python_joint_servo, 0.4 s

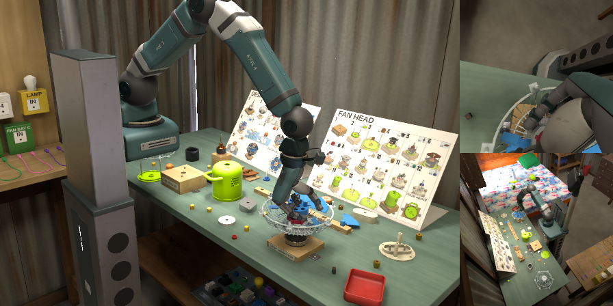R joints 72 42 100 40 138, 237 -499 127, 51 -27 -81, -70 42 -58, 24, tips 19 6 124, 20 50 123, 5 40 64. Torso joints 713. Base. Camera -470 -1103 615, 58 74 -33, 79 -62 0
arm.servo_j([1.250, 0.740, 1.747, 0.691, 2.417])
arm.gripper.move(0.024)
arm.move_thumb(0.019, 0.006, 0.124)
arm.move_index(0.020, 0.050, 0.123)
arm.move_middle(0.005, 0.040, 0.064)
torso.move(0.713)
base.move(0.000, 0.000, 0.000)

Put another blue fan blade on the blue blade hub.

arm.servo_j([1.237, 0.791, 1.706, 0.680, 2.421])
arm.move_index(0.020, 0.049, 0.123)
arm.move_middle(0.006, 0.040, 0.064)
